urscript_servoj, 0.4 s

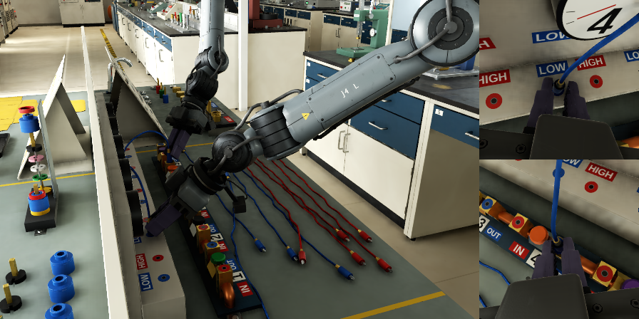R joints 33 46 -112 79 25 -6 61, 367 -216 73, 53 46 -71, 65 -76 -1, 11. L joints -2 16 -36 72 4 -18 20, 460 131 75, 67 -24 -70, -34 -94 0, 17. Torso joints 737. Base. Camera 535 837 493, -29 -87 -39, -95 32 0
servoj([0.5826, 0.7994, -1.9581, 1.3728, 0.4291, -0.1108, 1.0680]) # right
rq_move(224) # right
servoj([-0.0311, 0.2853, -0.6236, 1.2546, 0.0625, -0.3102, 0.3461]) # left
rq_move(209) # left
set_torso([0.737])
set_base([0.000, 0.000, 0.0000])

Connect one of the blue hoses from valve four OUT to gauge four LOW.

servoj([0.5802, 0.7996, -1.9569, 1.3718, 0.4369, -0.1085, 1.0660]) # right
rq_move(160) # right
servoj([-0.0362, 0.2882, -0.6234, 1.2584, 0.0647, -0.3044, 0.3462]) # left
rq_move(167) # left
set_base([0.000, 0.000, -0.0004])
